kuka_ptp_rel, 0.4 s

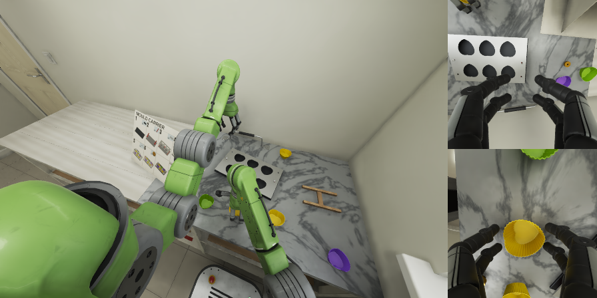R joints -42 -10 57 70 109 160 136, 384 73 27, -1 0 -100, 97 26 -1, 73, tips 18 -44 147, 18 45 147, -18 44 147, -18 -44 147. L joints 2 47 59 11 68 -157 -34, 647 220 243, 0 0 -100, 18 98 0, 38, tips 18 27 146, 18 -27 147, -18 -26 146, -18 26 146. Torso joints 703. Base. Head 21 46. Camera 110 30 691, 65 25 -72, 36 -93 0

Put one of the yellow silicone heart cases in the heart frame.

R: PTP_REL {A1 0.10, A2 0.05, A3 0.10, A4 -0.21, A5 -0.17, A6 0.17, A7 0.22}
R: GRIP(62.8)
R: SET_thumb({thumb_x 0.0, thumb_y 2.3, thumb_z -0.3})
R: SET_index({index_x 0.0, index_y -3.7, index_z 0.0})
R: SET_middle({middle_x 0.0, middle_y -4.4, middle_z 0.0})
R: SET_ring({ring_x 0.0, ring_y 4.3, ring_z 0.1})
L: GRIP(38.0)
